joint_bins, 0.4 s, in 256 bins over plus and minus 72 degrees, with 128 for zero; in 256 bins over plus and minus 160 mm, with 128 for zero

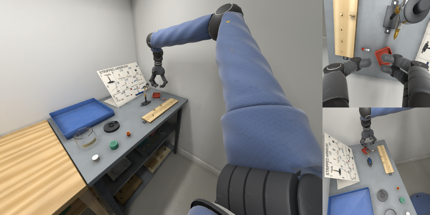R joints 132 38 -144 74 -76 37 89, 869 -529 113, 0 0 -100, 90 45 0, 22, tips 0 -23 159, 15 21 161, -15 21 160. Torso joints 448. Base. Camera 130 -56 465, 70 -47 -54, -56 -83 0

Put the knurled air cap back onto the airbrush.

131 132 123 135 133 126 69 36 128 128 128 128 128 128 128 128 128 128 128 128 128
